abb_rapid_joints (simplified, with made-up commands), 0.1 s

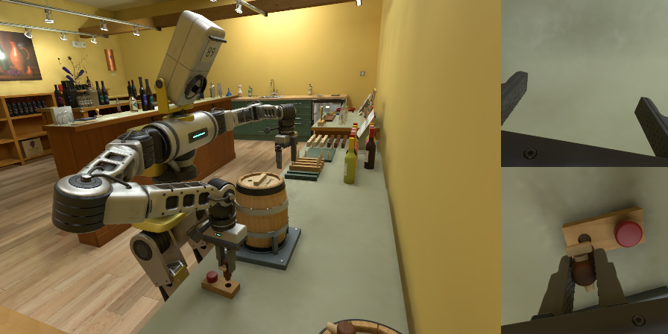R joints 86 68 -105 132 75 -77 -16, 310 -243 83, 0 0 -100, -99 13 0, 20. L joints 95 79 -88 127 95 -95 33, 330 311 202, 0 0 -100, 26 97 0, 110. Torso joints 424. Base. Camera 618 -791 554, -36 88 -31, 93 37 -5
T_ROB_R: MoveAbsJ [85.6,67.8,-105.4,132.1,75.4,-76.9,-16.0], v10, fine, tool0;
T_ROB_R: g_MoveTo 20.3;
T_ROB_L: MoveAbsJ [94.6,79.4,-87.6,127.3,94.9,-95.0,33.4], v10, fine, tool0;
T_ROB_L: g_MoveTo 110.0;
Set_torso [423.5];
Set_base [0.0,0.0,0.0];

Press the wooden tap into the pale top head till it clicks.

T_ROB_R: MoveAbsJ [93.0,68.7,-103.5,134.6,83.2,-81.6,-17.1], v300, fine, tool0;
T_ROB_R: g_MoveTo 0.0;
T_ROB_L: MoveAbsJ [94.6,79.4,-87.6,127.4,94.8,-94.9,33.4], v10, fine, tool0;
Set_base [0.1,0.0,0.0];
